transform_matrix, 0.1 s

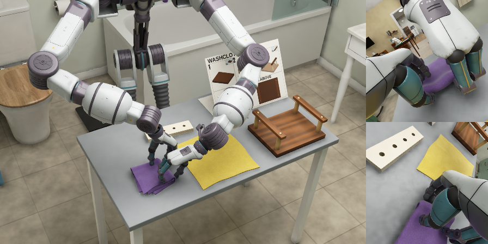R 631 -110 837, 12 -28 -95, -15 94 -30, 45, tips 21 25 153, 33 91 154, 9 91 154. L 721 -92 834, -4 -31 -95, -16 94 -30, 46, tips 22 -25 153, 34 -91 155, 9 -91 154. Base. Camera 1981 -495 2221, -72 26 -64, 32 95 2
right matrix: -0.980 -0.153 0.124 0.631 -0.183 0.942 -0.281 -0.110 -0.073 -0.298 -0.952 0.837; gripper: 0.045; thumb: 0.021 0.025 0.153; index: 0.033 0.091 0.154; middle: 0.009 0.091 0.154
left matrix: -0.986 -0.164 -0.035 0.721 -0.145 0.940 -0.308 -0.092 0.083 -0.298 -0.951 0.834; gripper: 0.046; thumb: 0.022 -0.025 0.153; index: 0.034 -0.091 0.155; middle: 0.009 -0.091 0.154
base: 0.000 0.000 0.000

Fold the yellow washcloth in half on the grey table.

right matrix: -0.980 -0.153 0.124 0.630 -0.183 0.942 -0.281 -0.114 -0.073 -0.298 -0.952 0.849; gripper: 0.050; thumb: 0.021 0.023 0.153; index: 0.033 0.093 0.154; middle: 0.009 0.093 0.154
left matrix: -0.986 -0.164 -0.035 0.721 -0.145 0.940 -0.308 -0.088 0.084 -0.298 -0.951 0.845; gripper: 0.050; thumb: 0.021 -0.022 0.153; index: 0.034 -0.093 0.155; middle: 0.009 -0.093 0.154
